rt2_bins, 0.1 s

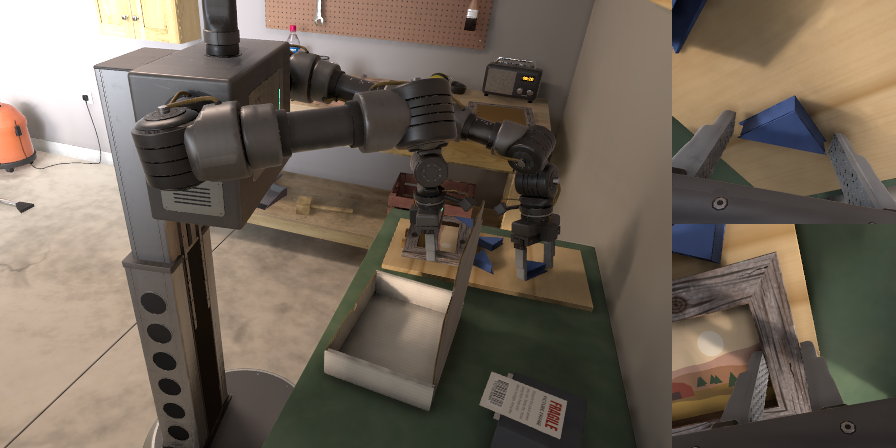R 492 78 913, 17 -3 -98, -13 -99 0, 30. L 730 99 889, 18 -20 -96, 75 66 0, 82. Base. Camera 410 -889 1525, -13 85 -50, 98 17 4

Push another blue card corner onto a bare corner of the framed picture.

0 128 128 128 128 128 128 255 128 128 128 128 128 129 64 128 128 128
